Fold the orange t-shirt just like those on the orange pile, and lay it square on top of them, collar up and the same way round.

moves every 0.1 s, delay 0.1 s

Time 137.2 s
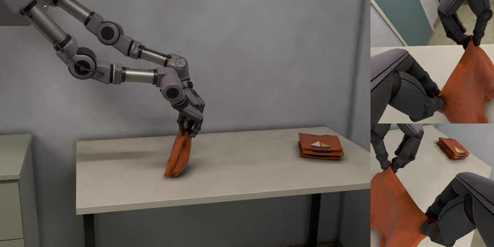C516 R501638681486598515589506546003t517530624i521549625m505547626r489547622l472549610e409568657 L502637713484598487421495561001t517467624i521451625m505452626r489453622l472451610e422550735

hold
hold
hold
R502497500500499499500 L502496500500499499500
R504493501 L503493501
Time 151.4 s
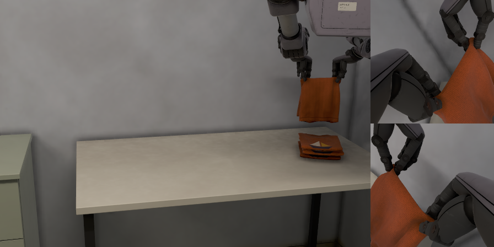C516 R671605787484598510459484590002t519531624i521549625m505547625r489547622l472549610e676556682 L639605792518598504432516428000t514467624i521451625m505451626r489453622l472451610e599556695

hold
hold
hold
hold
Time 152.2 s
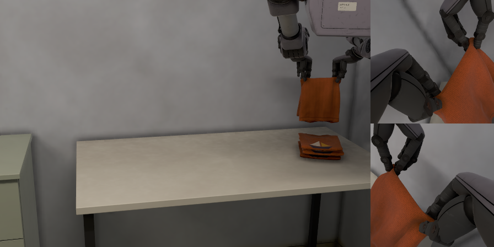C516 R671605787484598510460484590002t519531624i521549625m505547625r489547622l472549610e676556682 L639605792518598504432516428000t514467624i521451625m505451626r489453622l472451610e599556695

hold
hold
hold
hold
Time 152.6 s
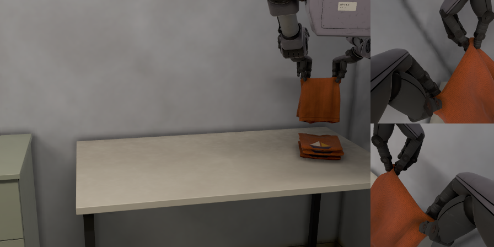C516 R671605787484598510460484590002t519531624i521549625m505547625r489547622l472549610e676556682 L639605792518598504432516428000t514467624i521451625m505451626r489453622l472451610e599556695

hold
hold
hold
hold
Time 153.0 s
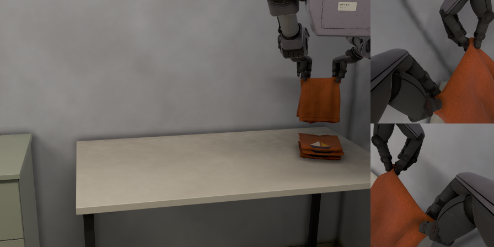C516 R671605787484598510460484590002t519531624i521549625m505547625r489547622l472549610e676556682 L639605792518598504432516428000t514467624i521451625m505451626r489453622l472451610e599556695

hold
hold
hold
hold
hold
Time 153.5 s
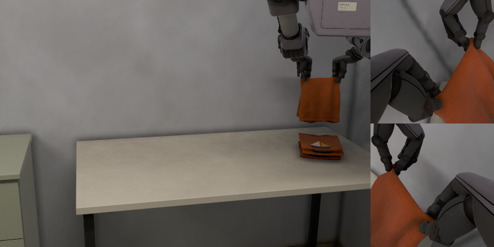C516 R671605787484598510460484590002t519531624i521549625m505547625r489547622l472549610e676556682 L639605792518598504432516428000t514467624i521451625m505451626r489453622l472451610e599556695

hold
hold
R500501503501500500500 L501501503501500500500
R501502506503500500500 L501502505503500499500
R502503507504499500500 L501503507504500499500
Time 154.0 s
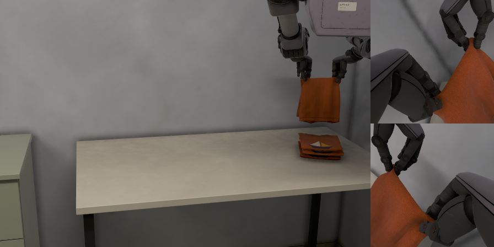C516 R671605787484598510460484590002t519531624i521549625m505547625r489547622l472549610e676556683 L639605793518598504432516428000t514467624i521451625m505451626r489453622l472451610e599555696

R502504507504499499500 L501505507504501499500
R502506507505499499500 L502505508505501499500
R501507507505500500500 L501506507505500499500
R501508504505500500500 L501508504505500498500
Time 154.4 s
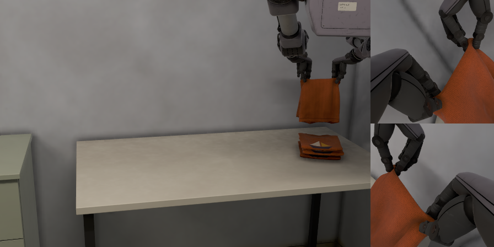C516 R671607791485597516458479588002t519531624i521549625m505547625r489547622l472549610e677554684 L640607796520597510431521430000t514467624i521451625m505451626r489453622l472451610e599554697

R501508503506499499500 L501509503505501498500
R501511501505499500500 L500511502505501499500
R501513500504499500500 L500513500504501499500
R500515500504498500500 L500515499503501498500
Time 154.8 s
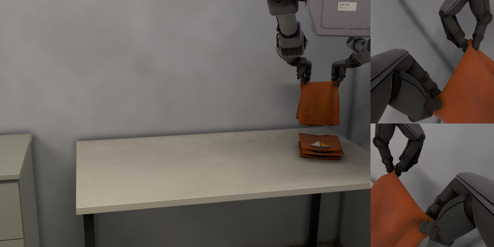C516 R672611792485596523458472586001t519531624i521550625m505547626r489547622l472549610e678555684 L640611798522596517431528433000t514466624i521451625m505451626r489453622l472451610e598554697

R500516499504498500500 L499516499503501498500
R500515498503499500500 L499514499503501499500
R499513496502500500500 L499513497503501500500
R498512492502500500500 L498513492
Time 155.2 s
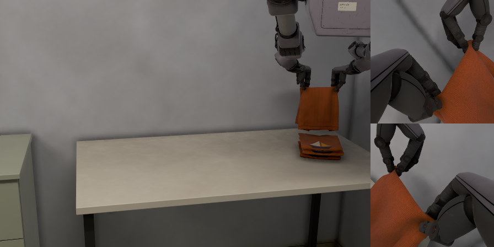C516 R672617792484595528456468584001t519531624i521550625m505547626r489547622l472549610e680555684 L640617797525595521431532435000t514466623i521451625m505451626r489453622l472451610e596554698

R498512488 L498513487501500500500
R497512483501500500500 L498512483501500499500
R497511482501500500500 L497510482
R497511482501500500500 L497510482501500500500
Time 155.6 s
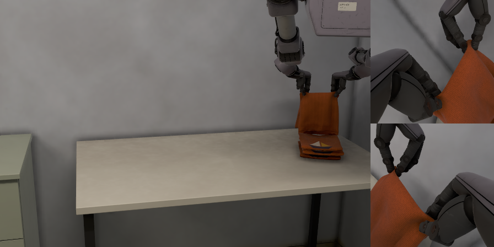C516 R671622787485594530456466583001t519531624i521550625m505547626r489547622l472549610e678561678 L639622793525594523431534436000t514466623i521451625m505451626r489453622l472451610e596561692

R497511483502499500500 L498511483502500500500
R498510484 L498511484
R498510485501500500500 L497511485501500500500
R498510487501500500500 L497510487501500500500
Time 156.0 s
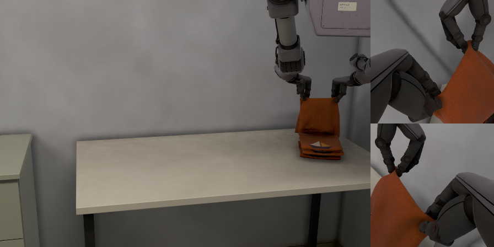C516 R670627780484593532455465582001t519531624i521550625m505547626r489547622l472549610e676568670 L638627785525594525431535437000t515466623i521451625m505451626r489453622l472451610e595568683

R498511487502500500500 L498510487502500499500
R498509488 L498509488
R498509487501500500500 L498509487501500500500
R498508488501500500500 L498508488501500500500
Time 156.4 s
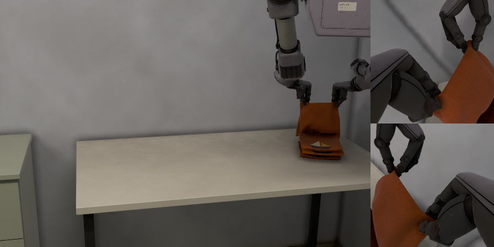C516 R669631775485593534456463582001t519531624i521550625m505547626r489547622l472549610e675573664 L637631780526593527431537438000t515466623i521451625m505451626r489453622l472451610e594572677

R499508489501500500500 L499508489501500500500
R498508490501500500500 L498507490501500500500
R499506491 L498506491
R499506492501500499500 L499506492501500500500
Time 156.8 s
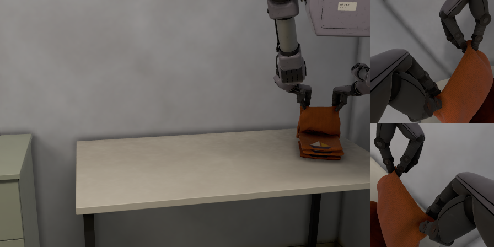C516 R668634770485592535456462581001t519532624i521550625m505547626r489547622l472549610e674575659 L636634775526592528431538438000t515466623i521451625m505451626r489453622l472451610e594575672

R499505494 L499505494
R499503496501500500500 L499503496501500499500
hold
L500500500500500500500
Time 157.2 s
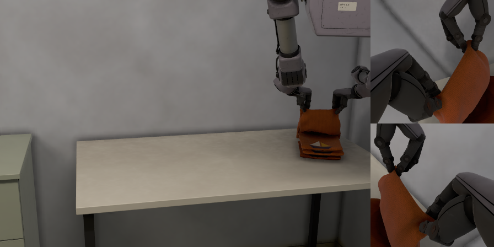C516 R667636767485592536456461581001t519532624i521550625m505547626r489547622l472549610e673577656 L636636772526592529431539439000t515466623i521451625m505451626r489453622l472451610e593577669

hold
hold
hold
R500501497 L500501497
R499502494 L499502494501500500500
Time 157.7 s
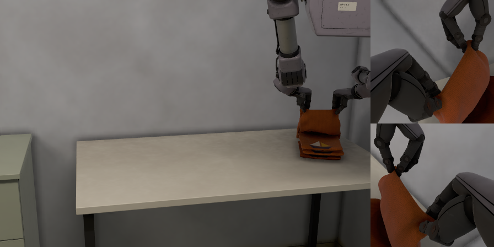C516 R667636767485592537456461581001t519532624i521550625m505547626r489547622l472549610e673577656 L636636772526592529431539439000t515466623i521451625m505451626r489453622l472451610e593577669

R498503490501500500500 L498504491
R498503489 L498504490501500499500
R498504489501499500500 L498504489
R498505489501499500500 L498505488501500499500
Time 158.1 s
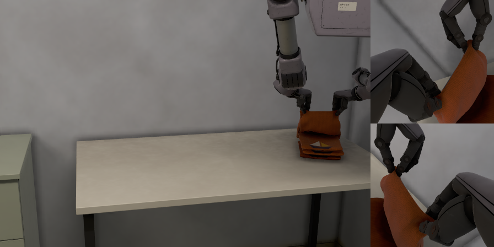C516 R667637764485592537456460580001t519532624i521550625m505547626r489547622l472549610e672579652 L635637769527591530432540439000t515466623i521451625m505451626r489453622l472451610e593578666

R498506487 L498505488
R498506487502500501500 L497506487501501500500
R498506487 L497506487501501500500
R498507486 L497508486501500499500
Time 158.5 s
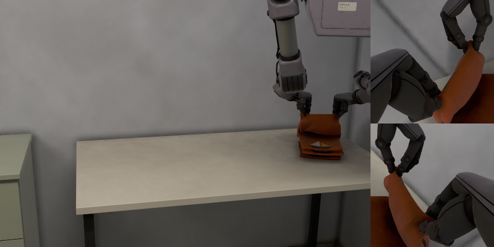C516 R666640759485591539455459579001t519532624i521550625m505547626r489547622l472549610e671581647 L634640764527591532432541440000t515466623i521451625m505451626r489453622l472451610e592581660

R497508486501499500500 L498508486502500499500
R497508486502499500500 L497508486
R498508486502500500500 L497508487501500500500
R498509486 L498509487502500500500
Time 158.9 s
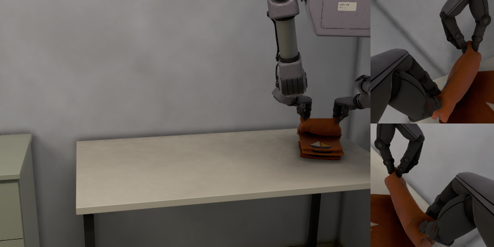C516 R665643753484590541455457578001t519532624i521550625m505547626r489547622l472549610e671583641 L633643758528590533432543441000t515466623i521451625m505451626r489453622l472451610e591583655

R498509487501500499500 L498509486
R498509487502500499500 L498509487502500500500
R498510487 L498510487
R498511487502500499500 L498511487502500500500
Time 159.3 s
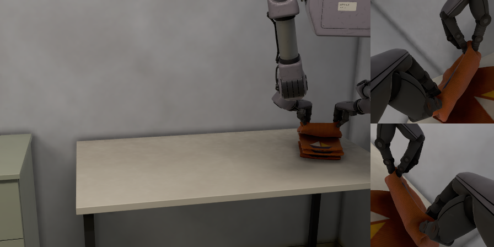C516 R664646747485589543455455577001t519532624i521550625m505547626r489547622l472549610e670584636 L632647753528589536432545442000t515466623i521451625m505451626r489453622l472451610e590584649

R499510489502500499500 L498510488
R498510488 L498511488502500500500
R499510489501500500500 L498510489
R498510489501500499500 L498510490501499500500
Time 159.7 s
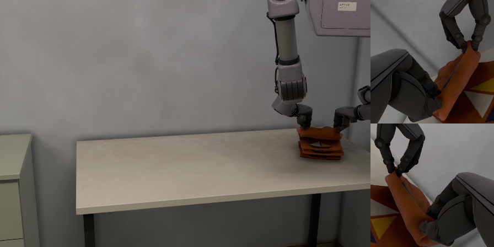C516 R663651742486588545454454576001t519532624i521550625m505547626r489547622l472549610e670585632 L632651748528588538432546443000t515466623i521451625m505451626r489453622l472451610e589585645

R498510490501500499500 L498510490
R498509491501500500500 L498509491501500500500
R499509492501500500500 L498509492
R499508492 L499508492
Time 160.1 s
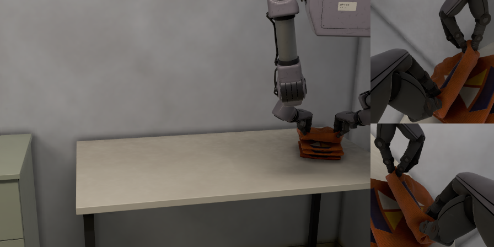C516 R662655738487588546454453576001t519532624i521550625m505547626r489547622l472549610e670585629 L631655744528588539432547443000t515466623i521451625m505451626r489453622l472451610e587585643

R499507493501500500500 L499507493501500500500
R499506494 L499506495
L499504497
R500501499
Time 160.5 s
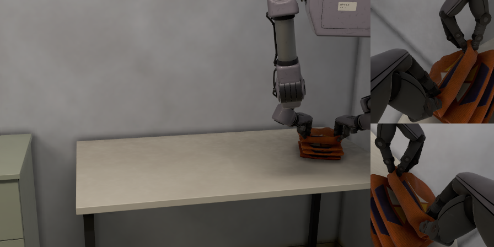C516 R662658735487587547454453575001t519532624i521550625m505547626r489547622l472549610e670586627 L630658741528587540432548444000t515466623i521451625m505451626r489453622l472451610e586586641

hold
hold
hold
hold
Lt504472488
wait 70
R499501499 L500500498
R499501497 L499501496
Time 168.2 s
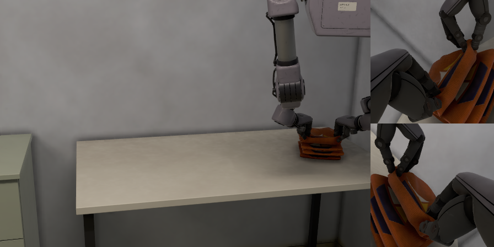C516 R662658735487587547454452575001t519532624i521550625m505547626r489547622l472549610e671586627 L630658740528587540432548444000t514466623i521451625m505451626r489453622l472451610e586586641

R498501495 L498501495
R498502494 L498502495
R498502495 L498502495
R499502495 L498502494
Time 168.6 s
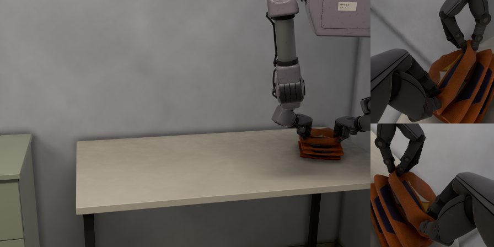C516 R661659733487587547454453575001t519532624i521550625m505547626r489547622l472549610e670586625 L630659739528587540432548444000t514466623i521451625m505451626r489453622l472451610e586586640

R499503495 L499503494
R499504494 L499503494
R499504495 L499504495
R499504495 L499504496
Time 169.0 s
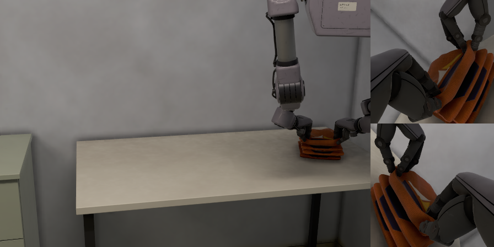C516 R661660731487587547454452575001t519532624i521550626m505547626r489547622l472549610e670586624 L629660737528587541432548444000t514466623i521451625m505451626r489453622l472451610e585586638

R499505496 L499505496
R500504496 L499504497
R500503497 L499503497
hold
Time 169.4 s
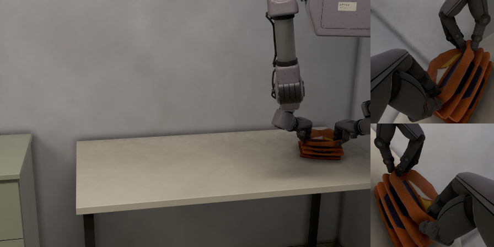C516 R660661730487587548455452575001t520532624i521550626m505547626r489547622l472549610e670586623 L629661735528587541432548444000t514466623i521451625m505451626r489453622l472451610e585586638

hold
hold
L500501499
hold
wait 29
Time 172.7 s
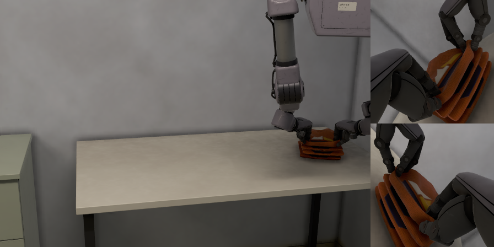C516 R660661730487587547455452575001t520532624i521550626m505547626r489547622l472549610e670586623 L629662735528587540432548444000t514465623i521451625m505451626r489453622l472451610e585586637

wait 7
R500500500500500500500
hold
hold
hold
Rt499528489i499482492m500493496r500502500l500501500 Lt504474489i499517492m500510494r500499500l500499500
R500501499t498516495i500495498m500504499r499510501l499507501 L500500500t503487495i500502498m500499497r499493500l498493501
Rt496499500i501513501m500515501r498523502l496521501 L500499500t501504500i501485501m500485499r498482501l496479501
R500500499t495489501i502521500m500523500r498523501l495522500 L500498500t501514502i502478500m500482500r498481500l496480500
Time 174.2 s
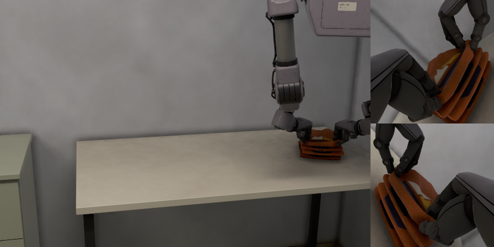C516 R660661730487587547455452575002t520532624i521551626m505548626r489549622l471550610e670586623 L629662735528587540432548444000t514465623i521450625m505450626r489452622l471450610e585586637

Rt496486501i502520498m500520499r499513499l497515499 L500498501500500499500t500517502i502480499m500480500r498481500
R500498500t498488501i501514498r499507498l499506499 L500498501t500512501m500488500r499490499
Rt500496500i500505499m500505500l499503499 L500498500t500504500i500496500r499494500l499496499
R500498500i500500501 Lm500499500
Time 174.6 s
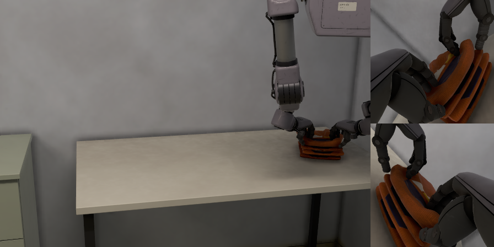C516 R660661729487587547455452575035t515521624i523572625m505571625r487570622l467571610e670586622 L629661735528587540432548444035t515479624i523428625m505428625r487429622l467430610e584586637

L500499500r500499500
R500499500 Lt500499500
R500499500i500499500 L500499500
hold
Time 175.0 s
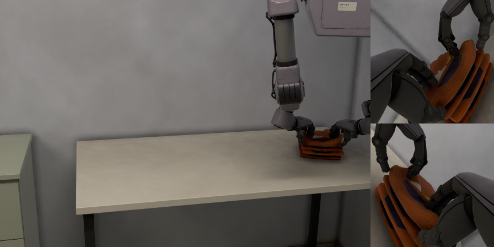C516 R660660729487587547455452575037t515521624i523573626m505573625r487573621l466573609e670586622 L629660735528587540432548444037t515479624i523428625m505427625r487428622l467427609e585586637

hold
hold
hold
R500496498t500499500i500502500m500501500r500501500l500501500 L499496498t500502500i500498500m500499500r500498500l500498500
R501491496499499500500t500495500i500505500m500505500r500505500l499505500 L498491496500501501500t500505500i500495500m500495500r500495500l499495500
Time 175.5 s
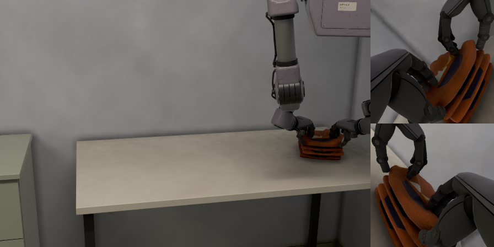C516 R660660729487587547455452575036t515521624i523572626m505573625r487573621l466573609e670586622 L629660735528587540432548444036t515479624i523428625m505427625r487427622l467427609e585586636

R502488495499499499500t500494500i501507500m500507500r499507500l499507500 L496488495t500507500i501493500m500493500r499493500l499494500
R502486495500499499500l499505500 L496486496500501501500l499495500
R502485497500499499500t500497500 L496485498499501501500
R504484498498498499500 L496485499499502501500
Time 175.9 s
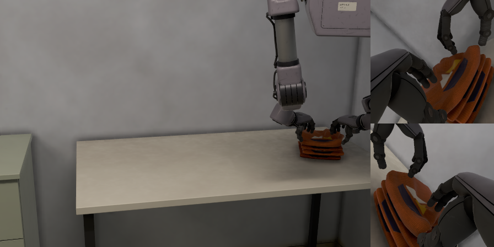C516 R661655727487587547453453575048t515515624i523579626m505579626r486579621l465579609e668586618 L627655733528587540431547445049t515485624i523421625m505421625r486421622l465421609e585586632

R505483501497497500500 L495483502498503502500
R506482502497497500500 L493482503497503502500
R507482502497497499500 L494482504497503502500
R508482501496497499500 L494482504497502502500
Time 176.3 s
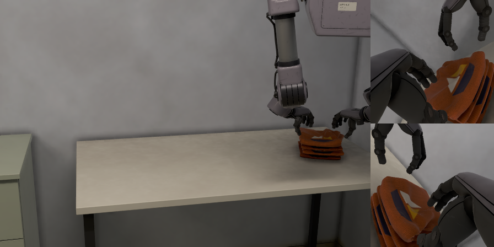C516 R663648727486589543450456575050t515514624i523579626m505580626r486580621l465580609e667586617 L625647733527589536428543446050t515486624i523420625m505420625r486420622l465421609e585586630

R508482502495498499500 L494482506496502502500
R509483504495499499500 L495483506495502502500
R508483505494499500500 L495483508494502502500
R508483506493499500500 L496483509494501502500
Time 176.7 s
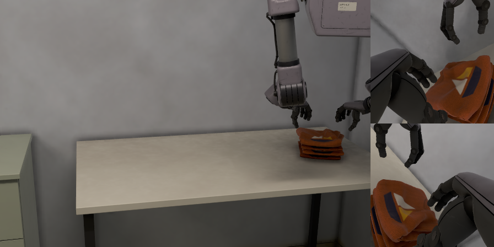C516 R667640728486592536447462576050t515514624i523579626m505580626r486580621l465580609e667586618 L622640735525592529425538446050t515486624i523420625m505420625r486420622l465421609e585586632

R508483507493499500500 L495483509494501503500
R508484508493499499500 L495483510493501503500
R509484509493499499500 L495484511493501503500
R508484511493499500500 L495485512494501502500
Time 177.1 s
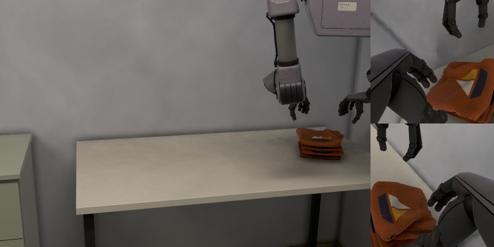C516 R670633730486596526446471579050t515514624i523579626m505580626r486580621l465580609e669586623 L620633739522596520423529444050t515486624i523420625m505420625r486420622l465421609e586586637

R508485511493499500500 L495486512494501502500
R508487511493499500500 L495486513494501503500
R508487511494499500500 L495486514494501503500
R508488512494499499500 L496488514494501502500
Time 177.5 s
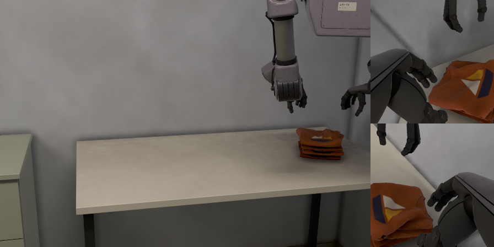C516 R674627735485598516445479581050t515514624i523579626m505580626r486580621l465580609e672585631 L618627744518598511421521443050t515486624i523420625m505420625r486420622l465421609e586585646

R508489512494499499500 L496489514494501502500
R507490512495499500500 L497490513495501502500
R507491511495499500500 L497492512496500502500
R506493510495499500500 L497493511496500502500
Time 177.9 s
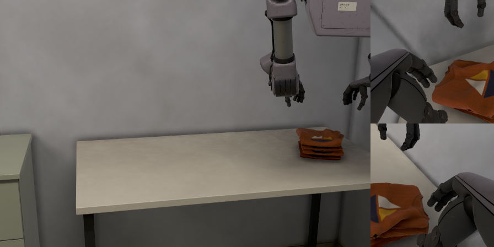C516 R677623739486599508443485581050t515514624i523579626m505580626r486580621l465580609e675583640 L616623749516599503420515442050t515486624i523420625m505420625r486420622l465421609e585584655

R506493510496499500500 L497493511496501501500
R505495508497500500500 L498494509497501501500
R503497504 L499497505498500501500
R501499501499500499500
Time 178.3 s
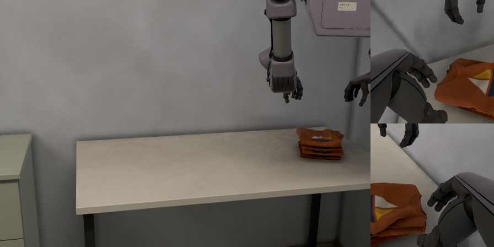C516 R679620743486599502443490582050t515514624i523579626m505580626r486580621l465580609e678581647 L615620753514599498419510442050t515486624i523420625m505420625r486420622l465421609e584582662

hold
R499500500
L500500500
hold
R501500501502500501500t500497500i500503500m500503500r500503500l499503500 L499500501501501499500t500495500i500503500m500504500r500504500l501504500
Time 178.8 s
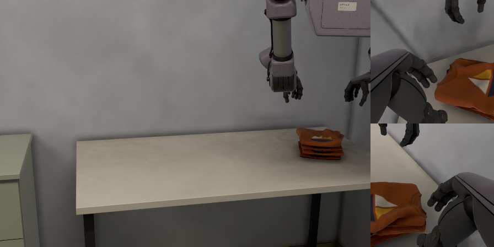C516 R679620743487599502443491581050t515514624i523579626m505580626r486580621l465580609e678581648 L615620753513599497419509442050t515486624i523420625m505420625r486420622l465421609e585581663

R502499503504499503500t500493500i501506500m500506500r499506500l499506500 L499499503503502497500t500491500i499507500m500507500r501507500l502508500
R504498504506498505500t500490500i501509500m500509500r499509500l499506501 L498498505504502494500t500489500i499510500m500510500r501510500l502510500
R505497505508498506500 L497497507505503493500t500489500i499511500m500511500r501511500l502511500
R506497506510498506500 L496497509506504492500t500490500i499511500m500511500r501511500l502511500
